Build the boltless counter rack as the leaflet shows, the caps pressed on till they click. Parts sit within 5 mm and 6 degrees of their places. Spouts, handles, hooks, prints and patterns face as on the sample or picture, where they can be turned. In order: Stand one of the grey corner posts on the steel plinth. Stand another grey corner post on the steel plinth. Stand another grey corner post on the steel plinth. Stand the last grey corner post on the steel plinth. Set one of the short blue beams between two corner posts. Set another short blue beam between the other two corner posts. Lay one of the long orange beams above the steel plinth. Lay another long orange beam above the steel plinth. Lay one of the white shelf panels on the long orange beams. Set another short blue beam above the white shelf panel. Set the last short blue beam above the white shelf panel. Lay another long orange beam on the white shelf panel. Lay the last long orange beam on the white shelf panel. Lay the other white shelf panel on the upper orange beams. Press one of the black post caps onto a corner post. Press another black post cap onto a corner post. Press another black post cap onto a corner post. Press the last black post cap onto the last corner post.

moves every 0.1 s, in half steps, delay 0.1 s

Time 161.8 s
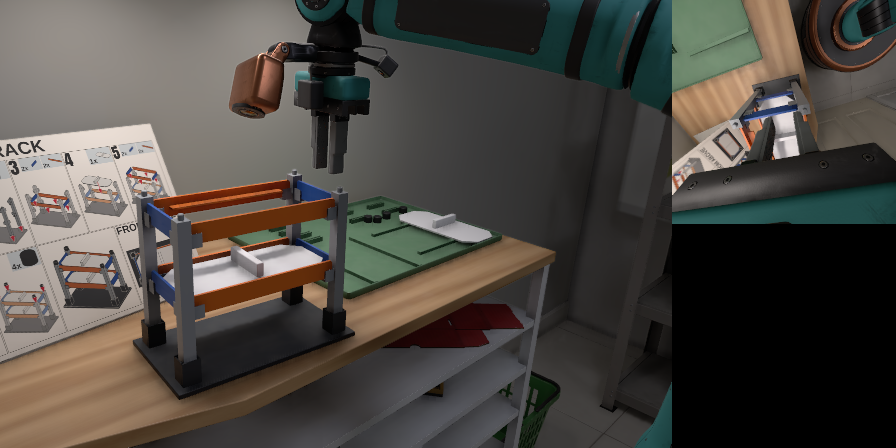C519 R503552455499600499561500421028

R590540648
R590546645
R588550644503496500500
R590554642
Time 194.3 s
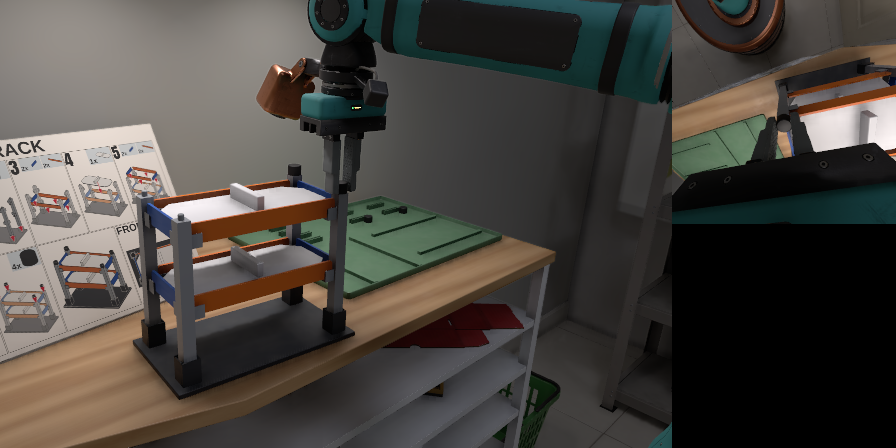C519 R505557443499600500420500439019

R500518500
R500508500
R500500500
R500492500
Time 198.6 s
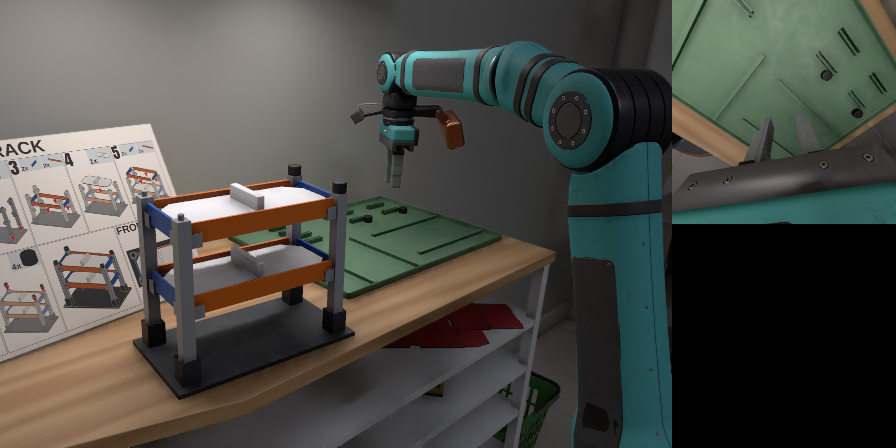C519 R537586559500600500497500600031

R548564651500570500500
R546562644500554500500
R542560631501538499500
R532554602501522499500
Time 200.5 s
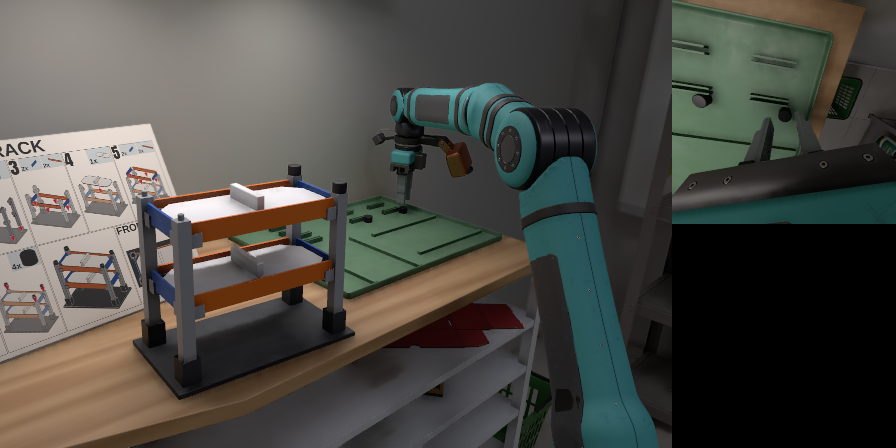C519 R548605595500600500542500591031

R503524497
R503534497
R503534497
R501524496
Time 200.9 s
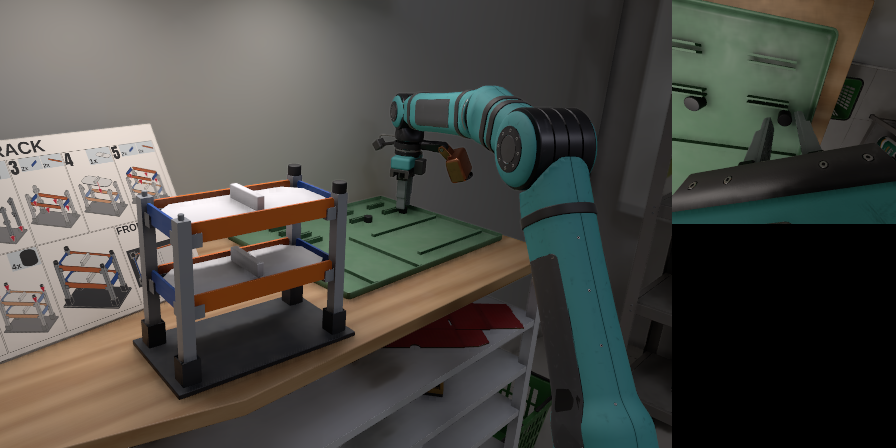C519 R548610595500600500542500591031

R500514497
hold
R501500499501500499469
hold
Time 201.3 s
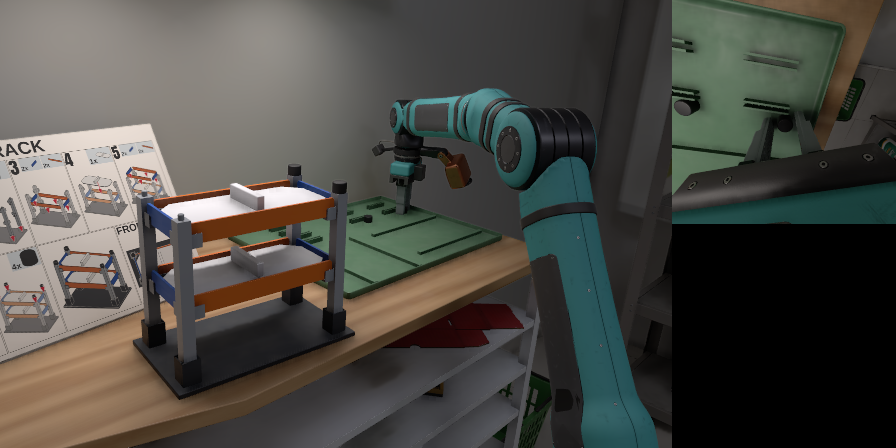C519 R548612595500600500542500591031

hold
R500496497500500500500
R500492497
R500480497
R499462493
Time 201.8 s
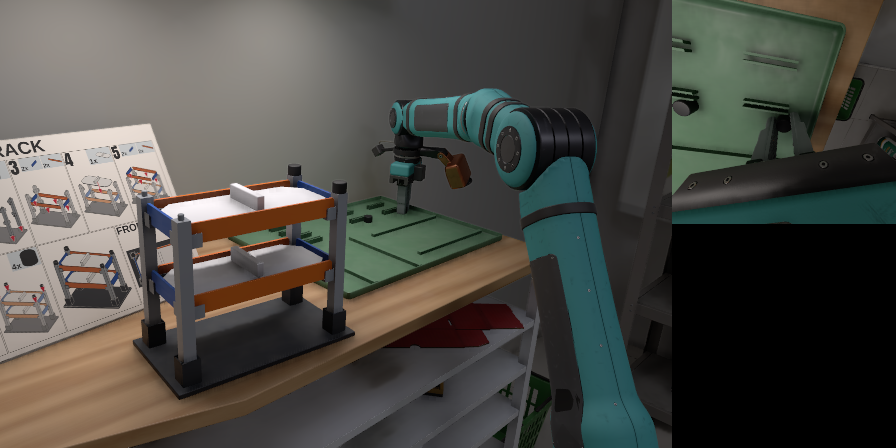C519 R548612595500600500542500591019

R490444479
R476432459500498500500
R454426427500496500500
R437424399500492500500
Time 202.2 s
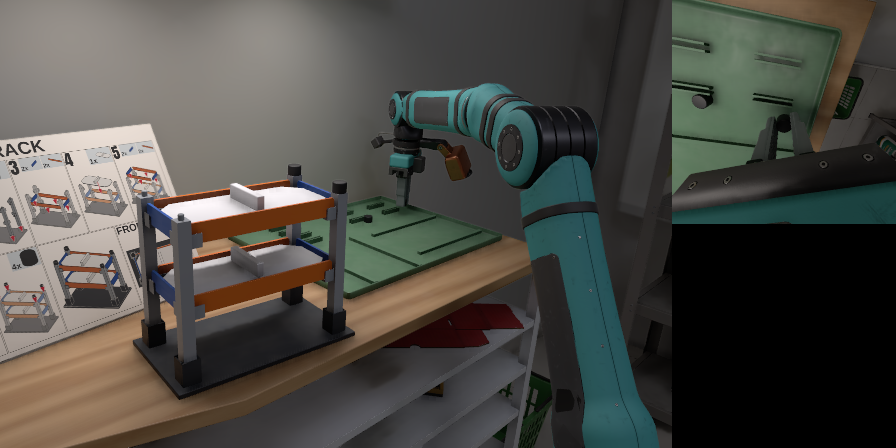C519 R546604592500600500541500591019

R423428376500488500500
R414432365500484500500
R410436360499478501500
R410440360499474501500
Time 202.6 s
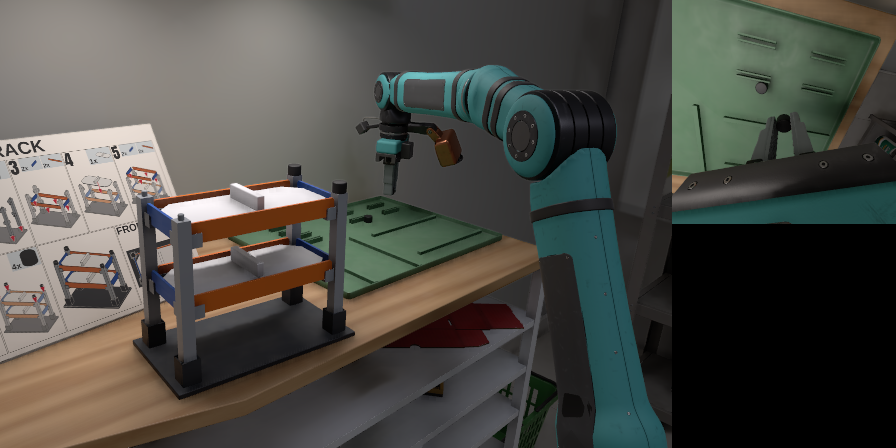C519 R534593573501600500535499594019

R410442358499470501500
R410444358500468500500
R409446356500466500500
R407446358499466501500
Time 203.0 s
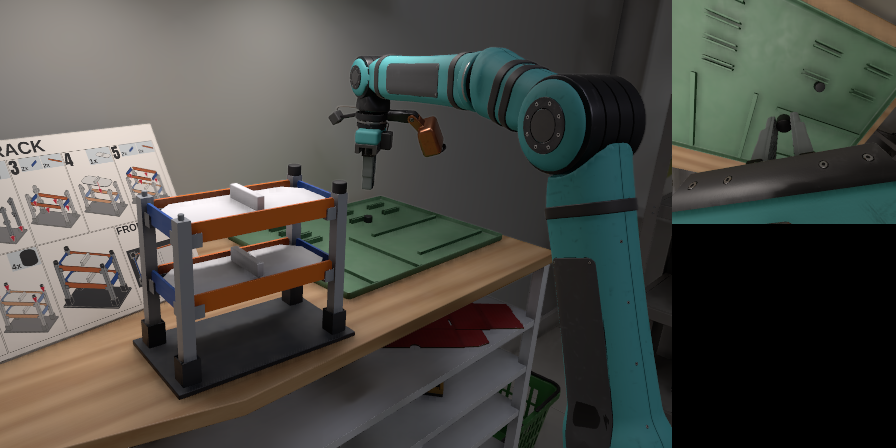C519 R519584550501600500519500598019

R407448358499466501500
R407448358499466501500
R409448356499464501500
R409450356499464501500
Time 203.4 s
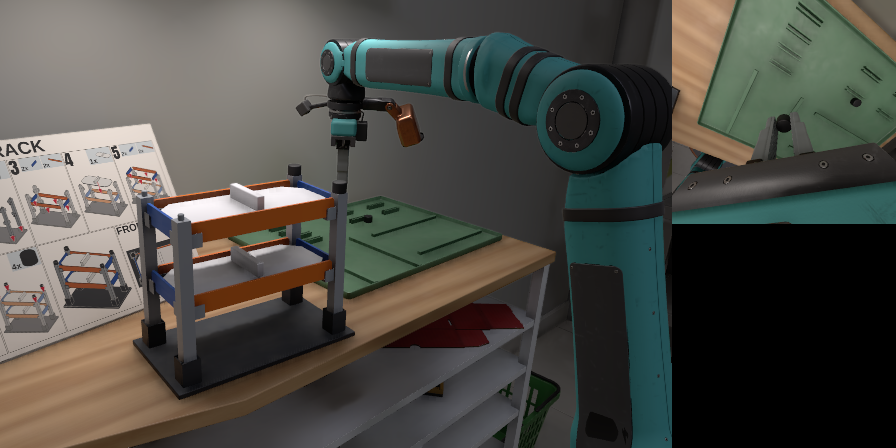C519 R504576528500600500500500600019

R409450356499464501500
R407452358499466501500
R406450356499466501500
R406452356499466501500
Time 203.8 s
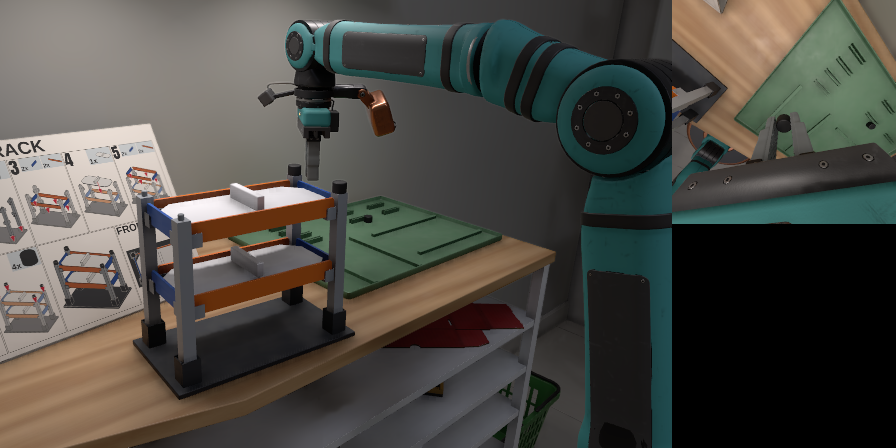C519 R489569505500600500481500598019

R407452355500464500500
R407452355500464500500
R407454355499466501500
R406454356499468501500
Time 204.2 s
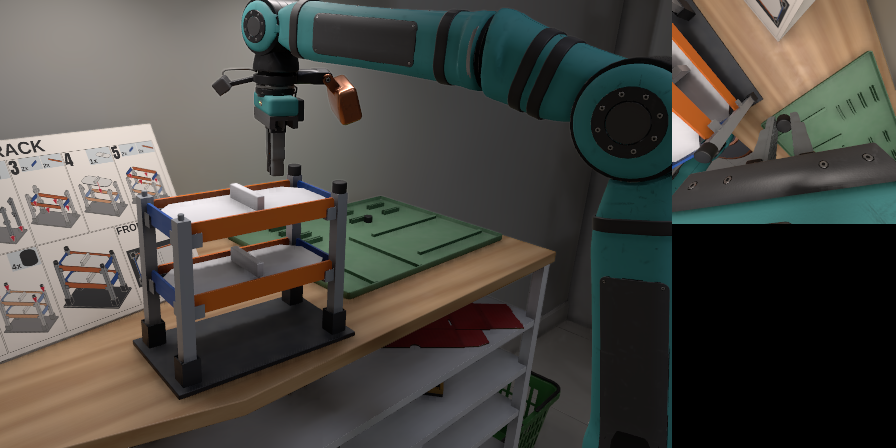C519 R474561482501600501462500592019

R407454355499470501500
R407456355499472501500
R407458355499476501500
R409460356499480501500
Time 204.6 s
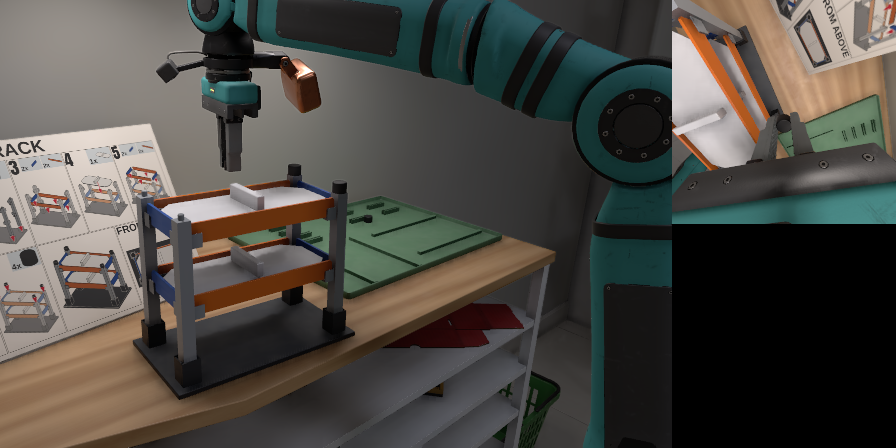C519 R459554459501600501447500585019

R412466362499484501500
R421474372
R437488396499494501500
R456502422
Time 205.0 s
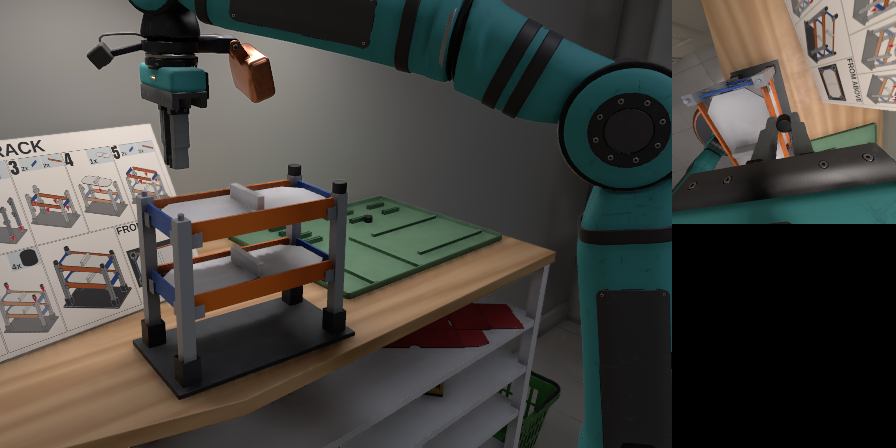C519 R446549437500600501440500580019

R474510455
R487510476
R497506492
hold
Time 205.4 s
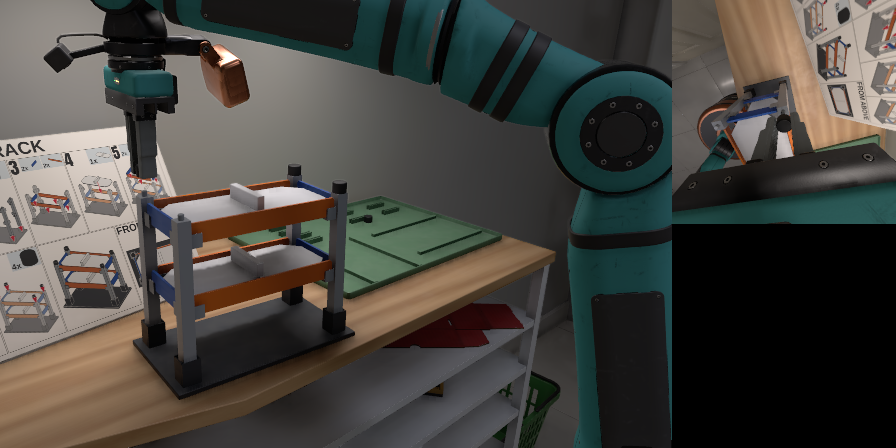C519 R441551429500600500439500579019

hold
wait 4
R503496503
hold
hold
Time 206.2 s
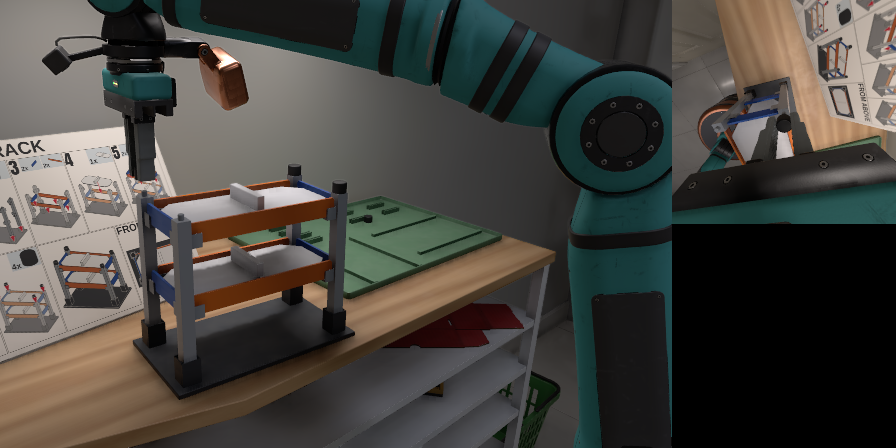C519 R441551430500600500439500579019

R504498501
hold
hold
R501506499
R503514497
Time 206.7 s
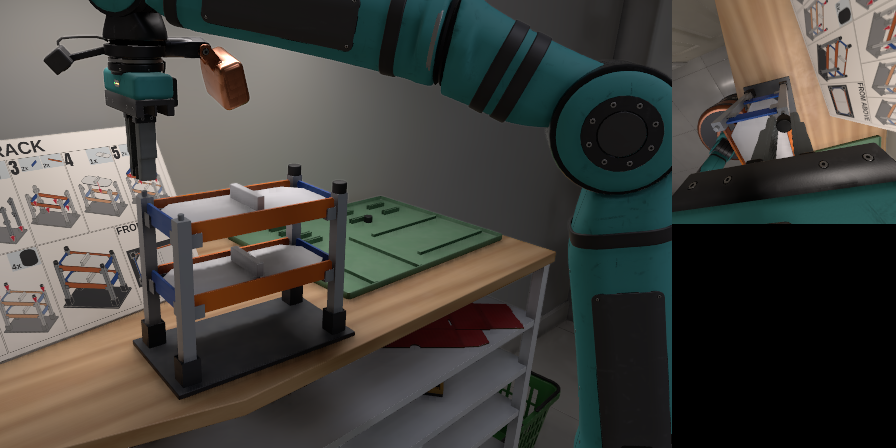C519 R441551430500600500439500580019

R503520497
R501520499
R503520500
R503520500
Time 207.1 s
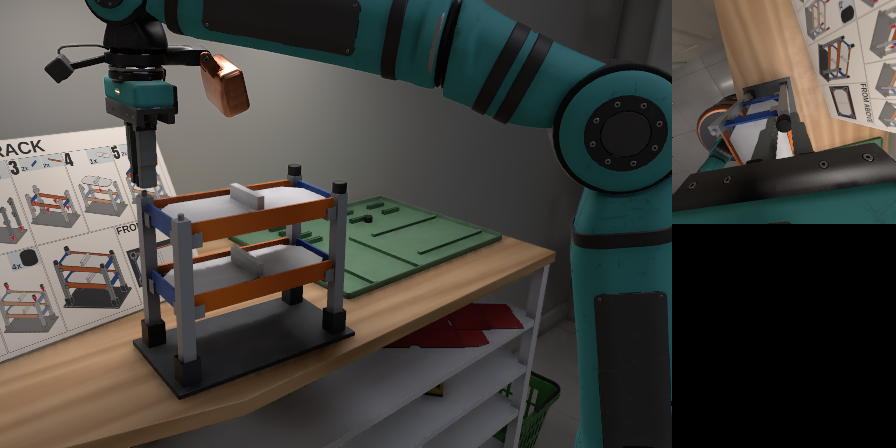C519 R441554430500600500439500580019

R503522500
R503524500
R501526499
R500532500
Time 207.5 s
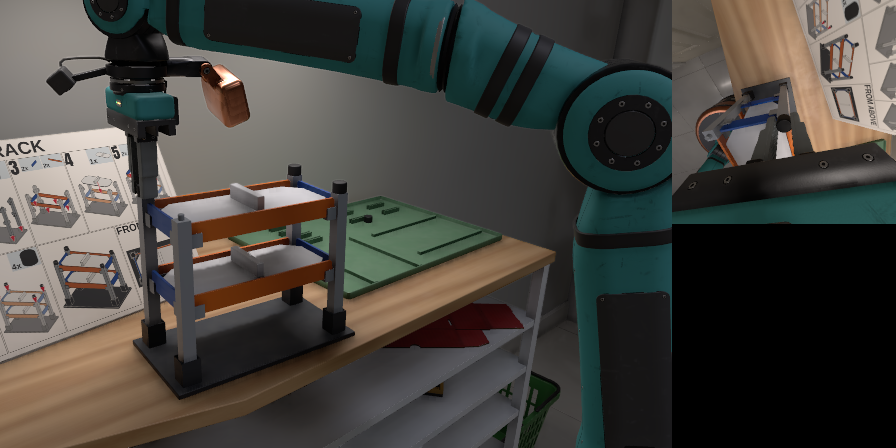C519 R441557429499600500439500579019

hold
R499528501
R500518500
R500506500
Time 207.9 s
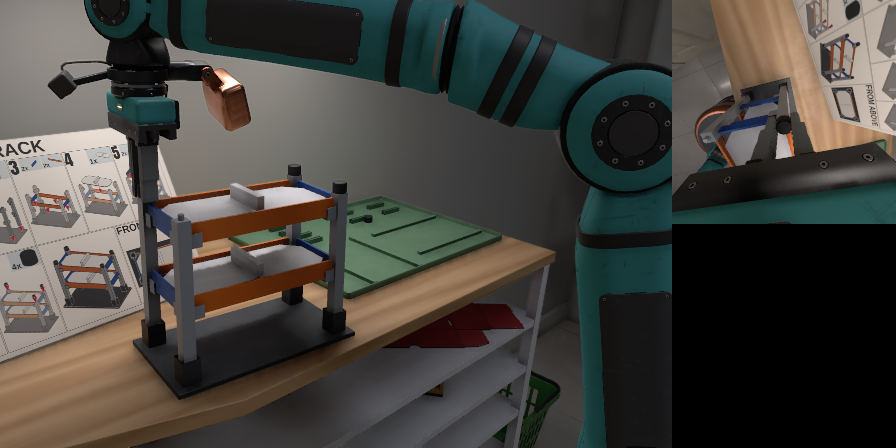C519 R441558430499600500439500580019

R500498500
R500490500
R503488500
R504486499
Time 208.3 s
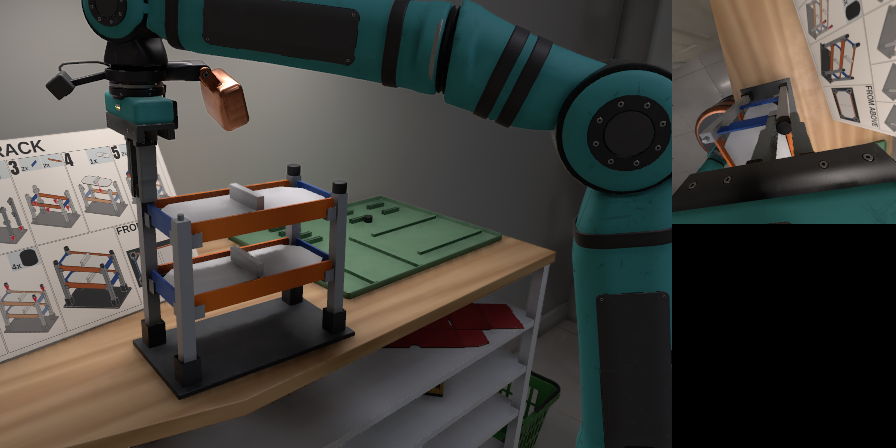C519 R441558430500600500439500580019

hold
hold
hold
hold
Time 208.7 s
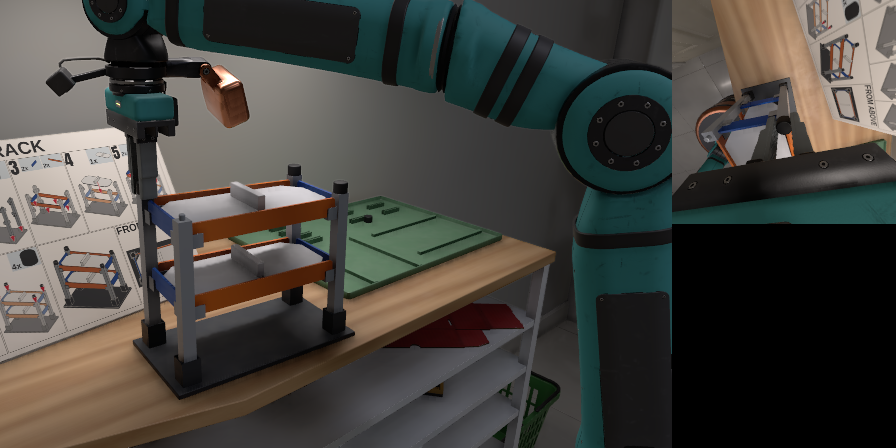C519 R441557430500600500439500580019

R503500500
R503506500500500500512
hold
hold
hold
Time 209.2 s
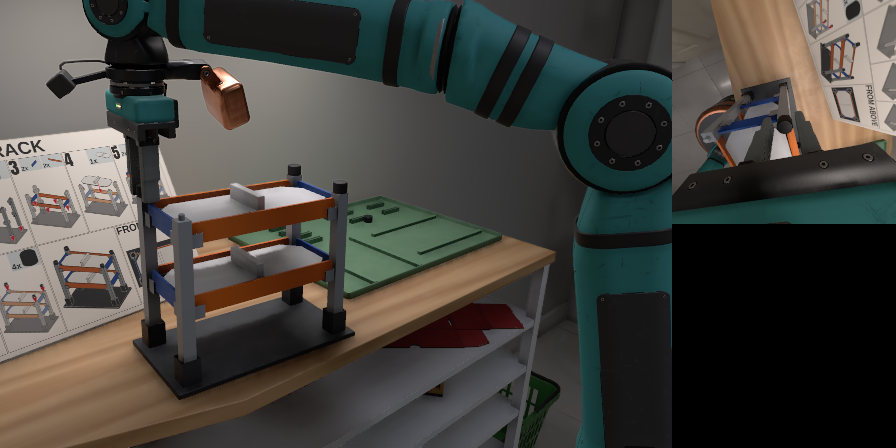C519 R441558430500600500439500580031

R503496500
R503482500
R503466503
R510456513
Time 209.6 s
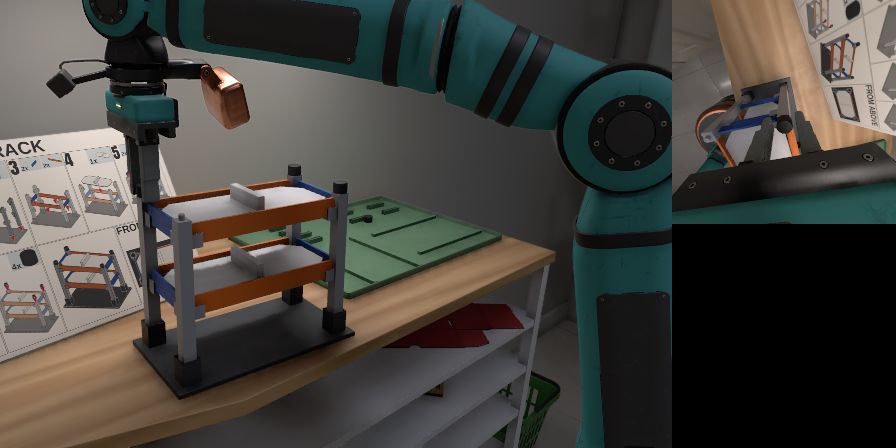C519 R441556430500600500439500580031

R521458530
R541474561500504500500
R558494589500510500500
R573516617500518500500
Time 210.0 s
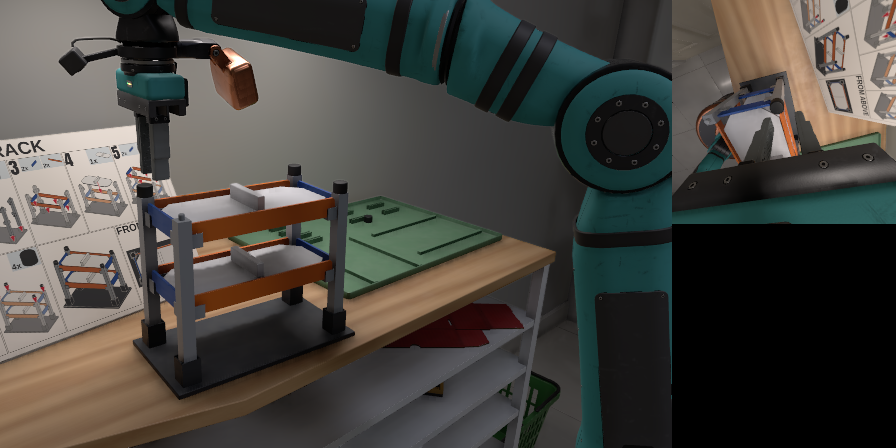C519 R446552437500600500441500581031

R584532634500528500500
R588540644500538500500
R591546647500546500500
R590548648501554499500
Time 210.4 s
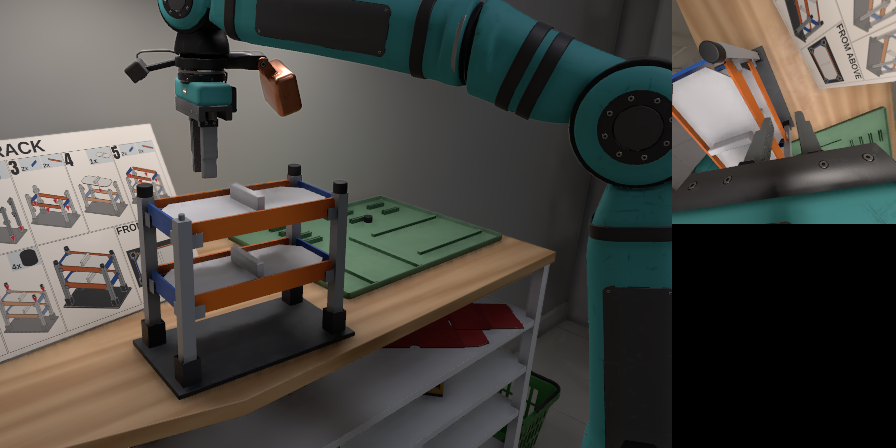C519 R459558459500600499456501590031

R590550648501558499500
R590552648501560499500
R590554645501560499500
R589554647501560499500
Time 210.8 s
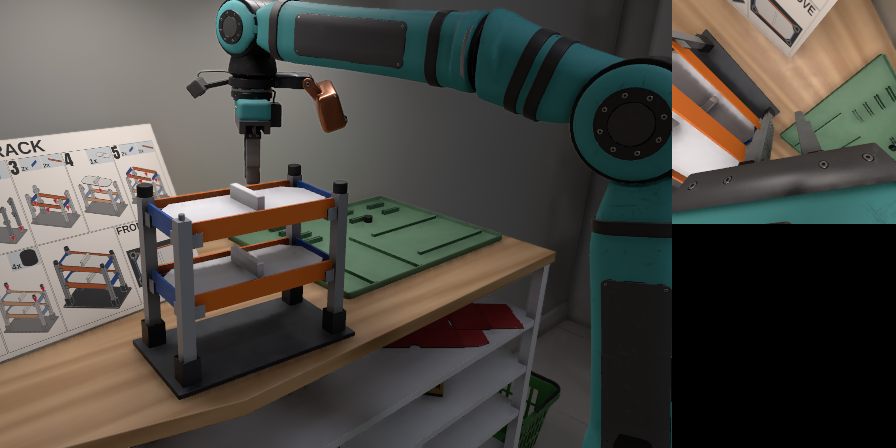C519 R473566483500600499487501599031

R589554647501560499500
R589554647503560500500
R587556645501560499500
R587556645501560499500
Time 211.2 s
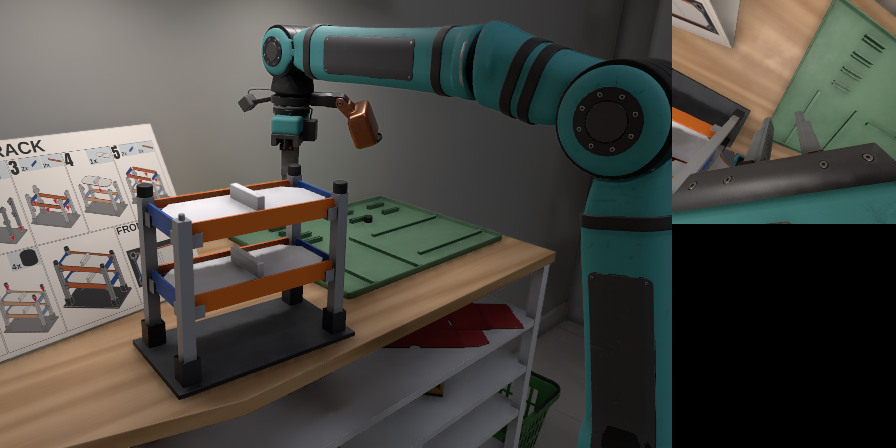C519 R487575507499600499520501598031

R587556645501562499500
R587556645503560497500
R587554645503558497500
R587554645501552499500
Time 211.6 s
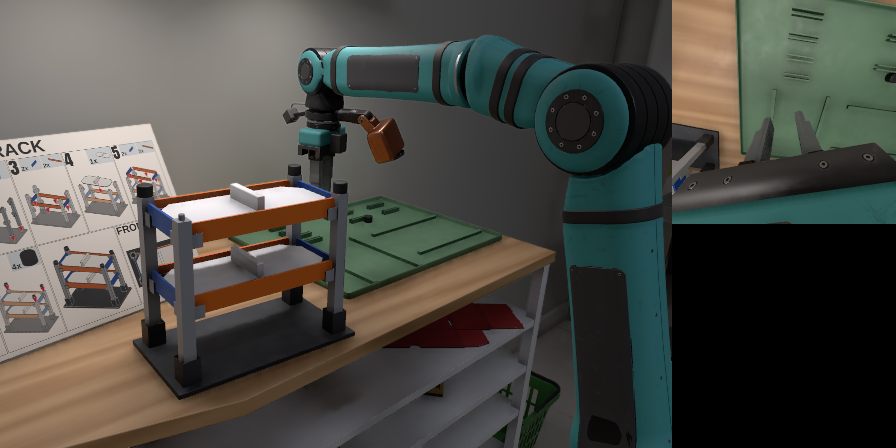C519 R501584530500600499551501586031

R586556647501546499500
R587556645503534500500
R584556642501526499500
R581554637
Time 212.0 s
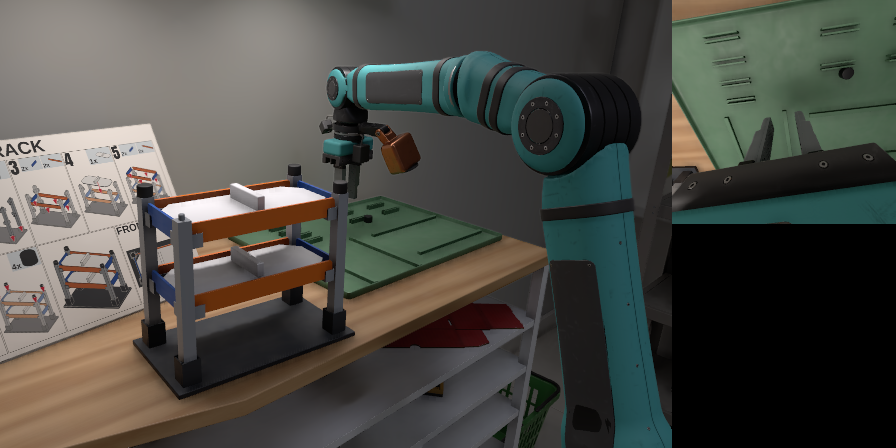C519 R514594554500600499568500573031

R573552625
R559548600
R541540569503502500500
R524528538
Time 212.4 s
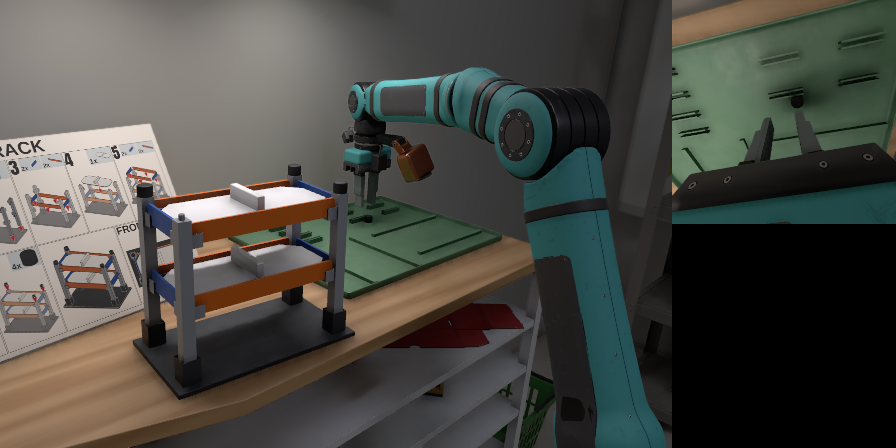C519 R524602572500600499571501570031

R513518518
hold
hold
hold
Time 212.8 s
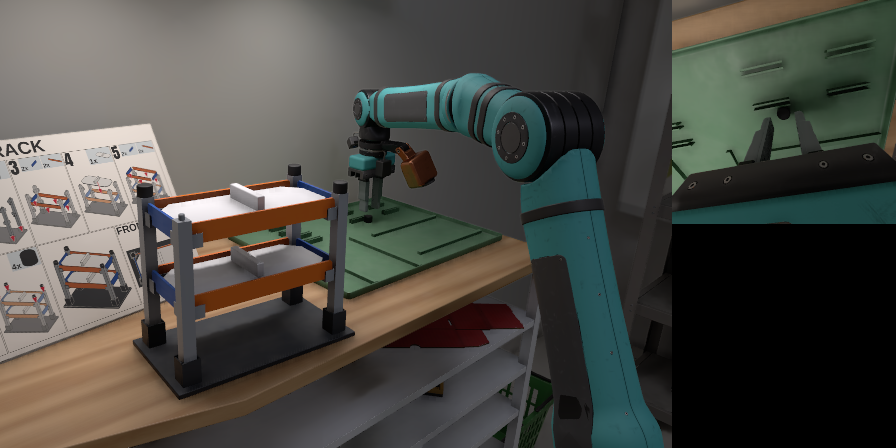C519 R526605575500600500571500570031

hold
hold
hold
R500496497
R500496494
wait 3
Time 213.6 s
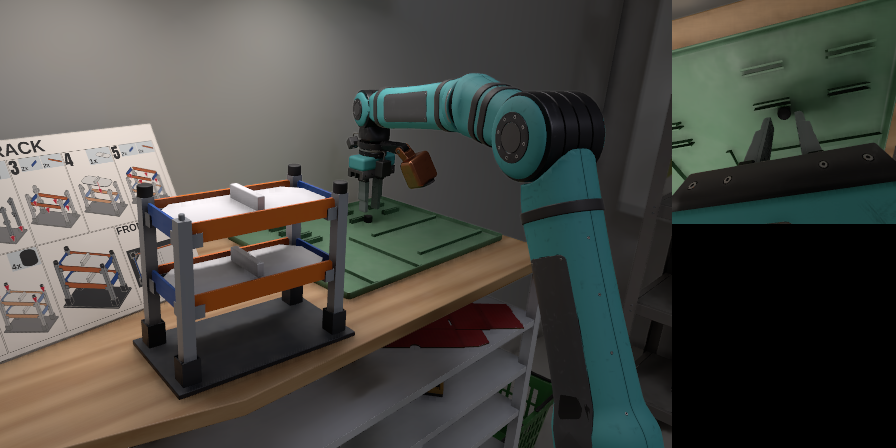C519 R526605575500600500571500570031

hold
R501510499
R501522496
R501534496
R501534496
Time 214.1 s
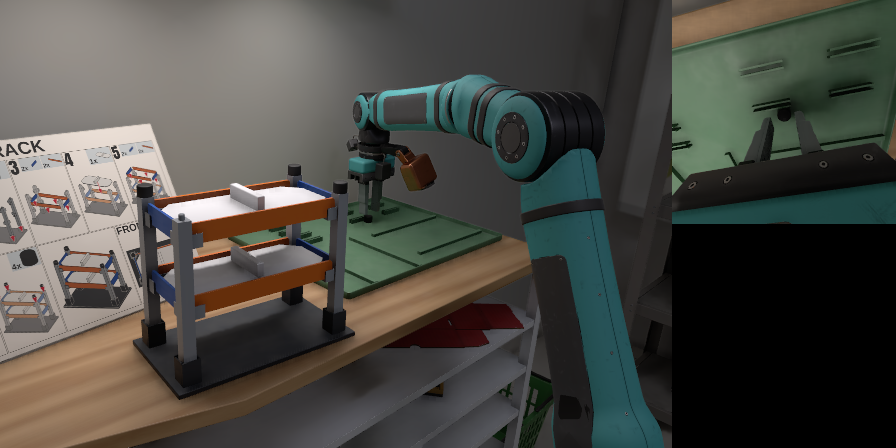C519 R526608574500600500571500570031

R501526499
R501514499
hold
R500500497500500500469
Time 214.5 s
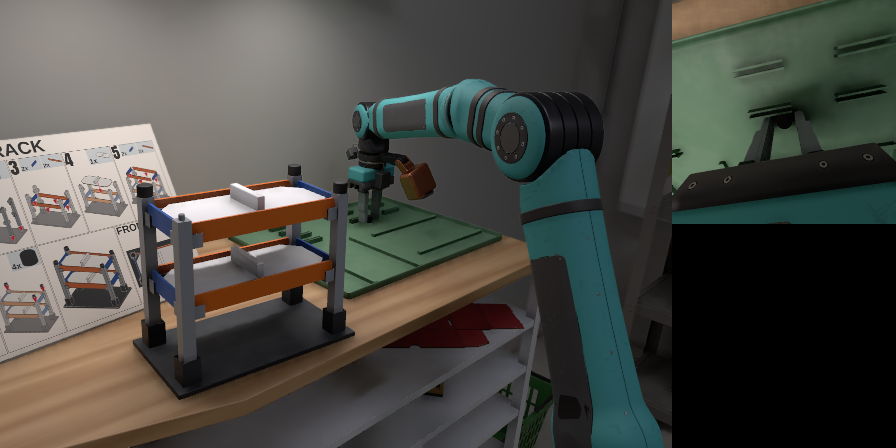C519 R526612574500600500571500570031

hold
hold
hold
R501494499
R501480499
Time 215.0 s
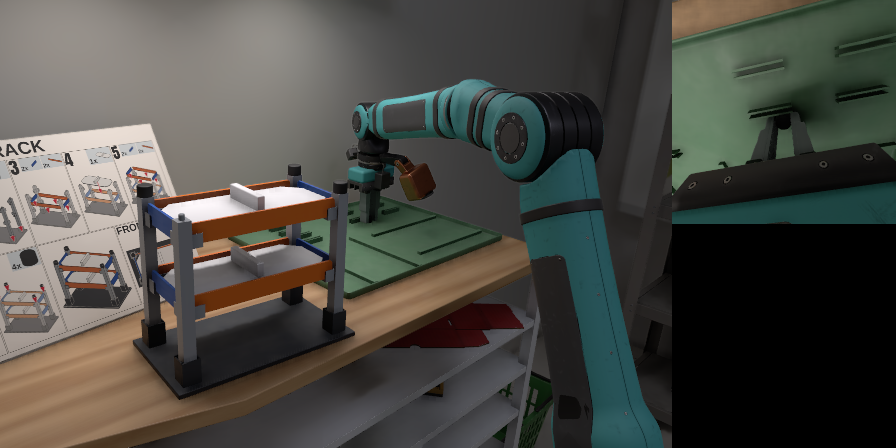C519 R526612574500600500571500570019

R500460494
R490434479
R477412458
R460398427500496500500
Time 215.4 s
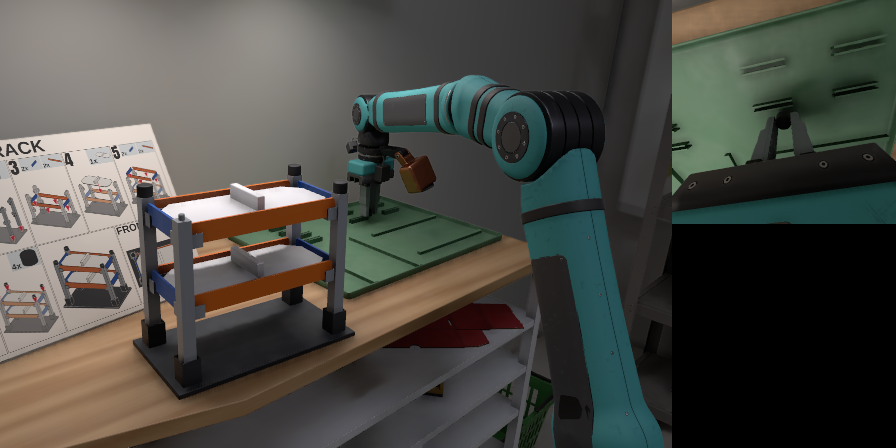C519 R524604572500600500571500570019

R446394398500492500500
R436402377500486500500
R431408367500480500500
R430418360499472501500
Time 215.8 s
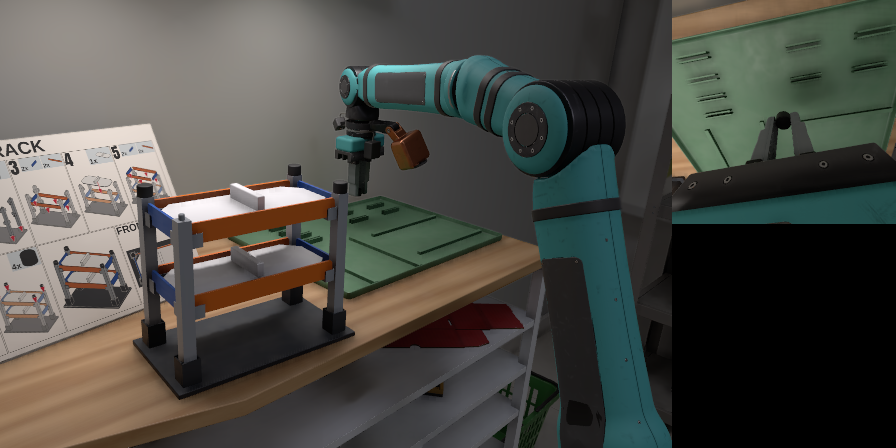C519 R515588555501600500567499574019

R430424358499464501500
R431428353499456501500
R433432352499450501500
R433434349499446501500
